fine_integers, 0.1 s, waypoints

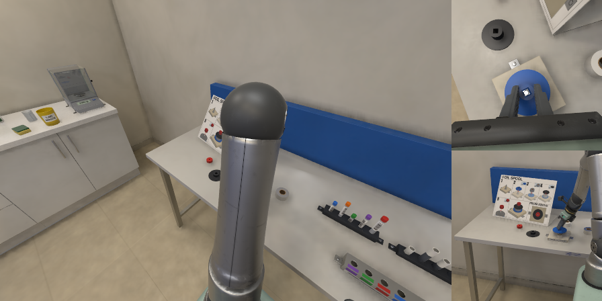R 285 -383 71, 43 -17 -89, -37 -93 0, 24. Base. Camera -11 84 668, 51 -60 -61, -76 -65 0
28517,-38328,7110,29129,-5594,7150,2361,0,0,0

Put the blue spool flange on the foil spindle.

28517,-38328,6610,29140,-5498,7217,3,-53,-2,0
